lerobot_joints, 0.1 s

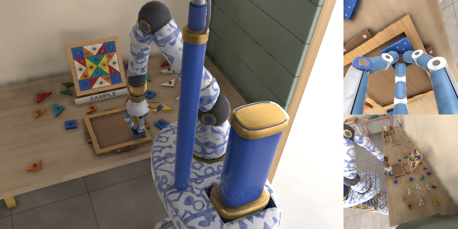R joints -49 31 -22 134 36 21 -123, 337 163 62, -2 1 -100, -50 87 1, 8, tips 0 -12 146, 11 6 147, -10 5 146. Torso joints 577. Base. Camera -702 492 1107, 68 -31 -67, -38 -92 4
{"j1.pos": -49.4, "j2.pos": 31.2, "j3.pos": -21.8, "j4.pos": 134.1, "j5.pos": 35.7, "j6.pos": 20.7, "j7.pos": -123.4, "grip.pos": 6, "thumb_x.pos": 0.0, "thumb_y.pos": -12.4, "thumb_z.pos": 146.5, "index_x.pos": 11.0, "index_y.pos": 6.4, "index_z.pos": 146.6, "middle_x.pos": -9.5, "middle_y.pos": 5.0, "middle_z.pos": 146.2, "t1.pos": 576.9, "forward.pos": 0.0, "left.pos": 0.0, "turn_left.pos": 0.0}

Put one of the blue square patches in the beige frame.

{"j1.pos": -48.8, "j2.pos": 31.7, "j3.pos": -21.3, "j4.pos": 133.8, "j5.pos": 36.0, "j6.pos": 20.5, "j7.pos": -123.8, "grip.pos": 0, "thumb_x.pos": 0.0, "thumb_y.pos": -2.1, "thumb_z.pos": 141.3, "index_x.pos": -2.8, "index_y.pos": -2.5, "index_z.pos": 137.8, "middle_x.pos": 2.8, "middle_y.pos": -1.8, "middle_z.pos": 138.9, "t1.pos": 576.8, "forward.pos": 0.0, "left.pos": 0.0, "turn_left.pos": 0.0}
